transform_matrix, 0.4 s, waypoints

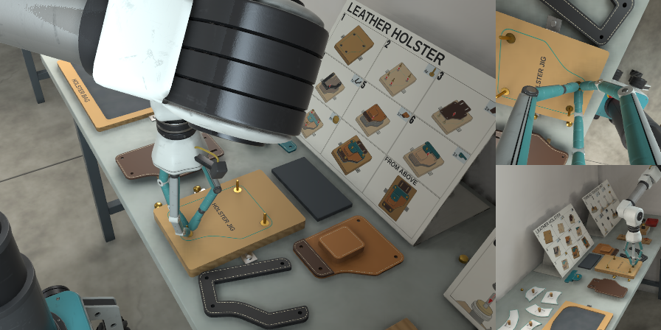R 341 -182 42, 0 0 -100, -98 17 0, 2, tips 0 -6 200, 8 5 200, -6 4 200. Base. Camera 133 -782 704, 36 67 -64, 88 -47 0
matrix: -0.173 -0.985 0.000 0.341 -0.985 0.173 0.000 -0.182 0.000 0.000 -1.000 0.042; gripper: 0.002; thumb: 0.000 -0.006 0.200; index: 0.008 0.005 0.200; middle: -0.006 0.004 0.200
base: 0.000 0.000 0.000

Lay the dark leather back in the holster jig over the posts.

matrix: -0.173 -0.985 0.000 0.341 -0.985 0.173 0.000 -0.183 0.000 0.000 -1.000 0.048; gripper: 0.000; thumb: 0.000 0.000 0.198; index: 0.001 0.000 0.197; middle: 0.002 -0.001 0.197
